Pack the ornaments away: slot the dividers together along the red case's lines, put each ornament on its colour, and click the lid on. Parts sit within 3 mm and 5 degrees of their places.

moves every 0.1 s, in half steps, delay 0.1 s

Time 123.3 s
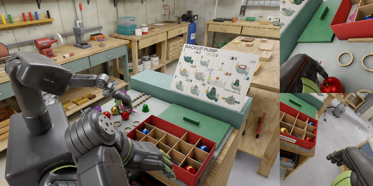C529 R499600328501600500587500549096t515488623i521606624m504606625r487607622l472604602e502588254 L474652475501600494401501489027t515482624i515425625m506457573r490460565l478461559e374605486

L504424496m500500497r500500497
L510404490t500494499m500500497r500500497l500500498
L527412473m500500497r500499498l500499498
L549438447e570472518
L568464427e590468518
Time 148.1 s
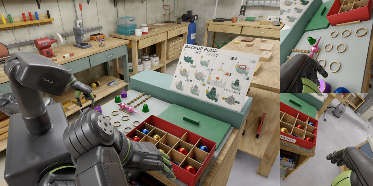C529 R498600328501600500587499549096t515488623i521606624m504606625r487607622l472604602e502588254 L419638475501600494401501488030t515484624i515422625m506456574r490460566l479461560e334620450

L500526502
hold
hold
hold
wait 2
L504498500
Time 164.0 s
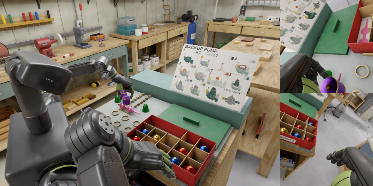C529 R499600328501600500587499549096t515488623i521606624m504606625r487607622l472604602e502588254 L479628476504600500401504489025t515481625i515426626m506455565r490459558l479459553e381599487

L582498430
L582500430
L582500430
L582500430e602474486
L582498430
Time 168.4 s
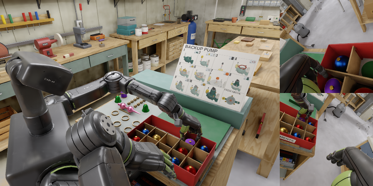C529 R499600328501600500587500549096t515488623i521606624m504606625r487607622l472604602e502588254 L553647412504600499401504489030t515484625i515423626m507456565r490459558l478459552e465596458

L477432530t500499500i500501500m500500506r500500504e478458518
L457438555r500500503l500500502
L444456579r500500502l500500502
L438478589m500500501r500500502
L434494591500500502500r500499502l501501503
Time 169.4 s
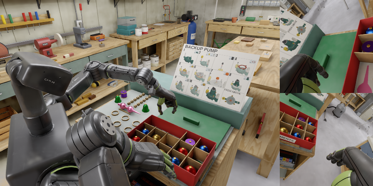C529 R499600328501600500587500549096t515488623i521606624m504606625r487607622l472604602e502588254 L529632447504600499401504489028t515483625i515424626m506457574r490460566l478460559e435590482

L436498591e417514528
L436498591e420516522
L436500589e422514516
L438498589
L438498591
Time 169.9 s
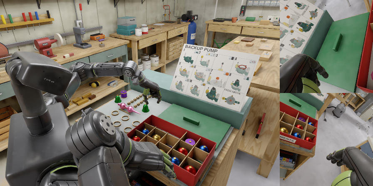C529 R499600328501600500587500549096t515488623i521606624m504606625r487607622l472604602e502588254 L512632472504600500401504489028t515483625i515424626m506457574r490460566l479461559e412594489

L438498589
L438498589
L438498589
L438498589
L438498591
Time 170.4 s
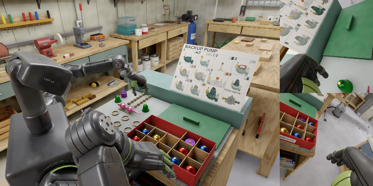C529 R499600328501600500587500549096t515488623i521606624m504606625r487607622l472604602e502588254 L495632496504600500401504489028t515483625i515424626m506457574r490460566l479461559e395599490

L438498591e466504495
L438498589500500500500e472500495
L440500589e478502496
L440504589e488504498
L440514589e492506498
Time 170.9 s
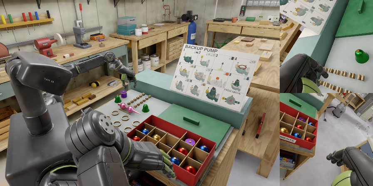C529 R499600328501600500587500549096t515488623i521606624m504606625r487607622l472604602e502588254 L478632521504600500401504489028t515483625i515424626m506457574r490460566l479461559e386601489

L444528581e498508500
L465548553e496512498
L485558524e494514498
L496540506e494510498
Le496504498
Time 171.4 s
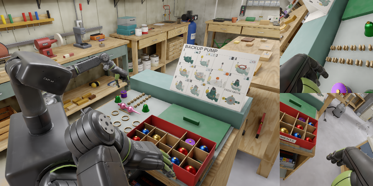C529 R499600329501600499587500549096t515488623i521606624m504606625r487607622l472604602e502588254 L466642538504600500401503489028t515483625i515424626m506457574r490460566l479461559e385603489

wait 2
L500498498
hold
L502500498
L504500496
hold
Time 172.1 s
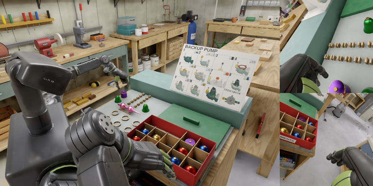C529 R499600329501600499587500549096t515488623i521606624m504606625r487607622l472604602e502588254 L466644538503600500401503489028t515483625i515424626m506457574r490460566l479461559e385604489

hold
hold
L500516498t500504500i500495500
L498534498
L498538498
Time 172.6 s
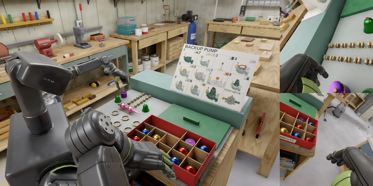C529 R499600329501600500587500549096t515488623i521606624m504606625r487607622l472604602e502588254 L466646538503600500401503489029t515483625i515423626m506457574r490460566l479461559e385604489

L500528498
L500514498
hold
hold
hold
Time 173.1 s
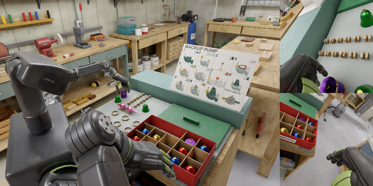C529 R499600329501600499587500549096t515488623i521606624m504606625r487607622l472604602e502588254 L466652538503600500401503489034t515487625i515419626m506457574r490460566l479461559e384605489

hold
Lt500494500i500505500
hold
Lt500494500i500506500
Lt500495500i500507500
Lt500496500i500507500
Lt500497499i500505499
Lt500493498i500508498m500500497r500500497l500500498
hold
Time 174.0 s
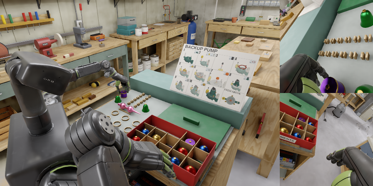C529 R499600329501600499587500549096t515488623i521606624m504606625r487607622l472604602e502588254 L466652538503600500401503489025t515481625i515426626m507457574r490460566l479461559e384605489

L500494498t501490499i501509499m500500497l501500497
L500468498m500500497r500500497
L502438498m500500497l501500498
L504414492t500492499i501509498m500500497r500500497l500500498
L508404482
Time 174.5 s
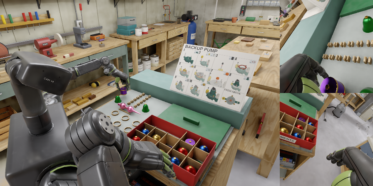C529 R499600329501600499587500549096t515488623i521606624m504606625r487607622l472604602e502588254 L466644538503600500401503489024t515480625i515426626m507456569r491460561l480461555e385604489

L523420452m500500497r499499497l500499498
L536446423e494486498
L544472407e492490498
L546486403m500499499r500499499l500499499e494492498
L546496401
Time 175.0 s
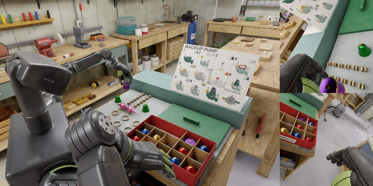C529 R499600328501600499587500549096t515488623i521606624m504606625r487607622l472604602e502588254 L474629521503600501401503489024t515481625i515427625m507456565r490459558l479460553e384600488

L546498401
L546500401
L548498403
L548498403
L546500403e540486505
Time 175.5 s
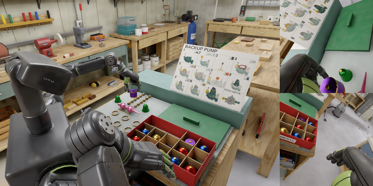C529 R499600328501600499587500549096t515488623i521606624m504606625r487607622l472604602e502588254 L487628495504600500401504489025t515481625i515427625m507456565r490458558l479459552e388599489

L546500403e548480503
L546498403
L546498401
L546498403
L546500405
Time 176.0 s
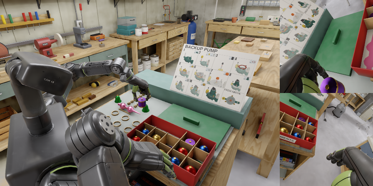C529 R499600328501600499587500549096t515488623i521606624m504606625r487607622l472604602e502588254 L500628468504600500401504489025t515481625i515427625m507456565r490458558l479459552e401595490

L546498405e578476488
L546498403e582472482
L546498405
L546498405500498500500
L544498405
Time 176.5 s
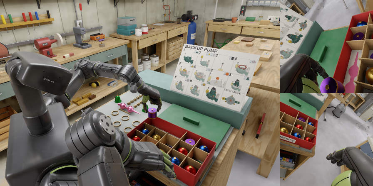C529 R499600328501600500587500549096t515488623i521606624m504606625r487607622l472604602e502588254 L513628442504600499401504489025t515481625i515427625m507456565r490458558l479459552e423589486

L546500405e587478456
L546502405
L546506405500500498500
L542520411
L527550441
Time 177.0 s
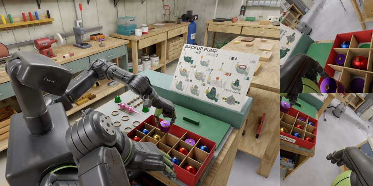C529 R499600328501600500587500549096t515488623i521606624m504606625r487607622l472604602e502588254 L526630416504600499401504489025t515481625i515427625m507456565r490458558l479459552e447585473

L513578472e530534485
L502578496e512538500
L496562500e506530502
L496534502
hold
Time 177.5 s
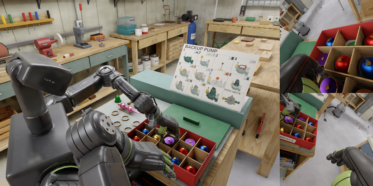C529 R499600328501600499587500549096t515488623i521606624m504606625r487607622l472604602e503588254 L529647410504600499401504489025t515481625i515427625m507455565r490458558l479459552e455592468

hold
hold
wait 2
L496496504
L496496504
hold
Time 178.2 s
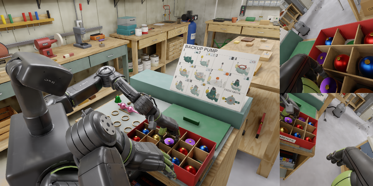C529 R499600328501600500587500549096t515488623i521606624m504606625r487607622l472604602e503588254 L529648410504600499401504489025t515481625i515427625m507456565r490458558l479459552e455593469

hold
Lt500495499i500505499
Lt500499500i500501500
Lt500502500i500498500
Lt500503500i500497500
Lt500502500
hold
L496488502
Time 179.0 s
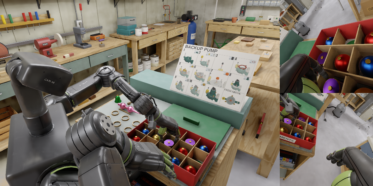C529 R499600328501600500587500549096t515488623i521606624m504606625r487607622l472604602e503588254 L529647410504600499401504489029t515483625i515424625m507455565r490458558l479459552e455593469

L496460502
L492436512500506500500m500500502r500501502l500501501
L475432535502516500500t500499500m500501505l500502503
L461442561502526500500m500501507r500503504l501503503
L450464575502534500500l500501505e413498558
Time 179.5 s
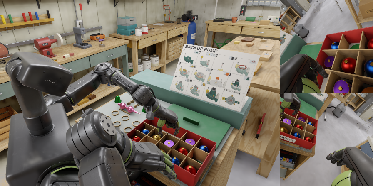C529 R499600328501600500587500549096t515488623i521606624m504606625r487607622l472604602e503588254 L527637413504600499400504494029t515484625i515423625m507456567r490459559l478460554e450588472

L448482581502538500500m500500504r500500502
L448494581502538500500r500500502l500499503
L448498581502538500500m500500502r500500502
L448498581502540500500r500500502l501500501
L448498583502540502500
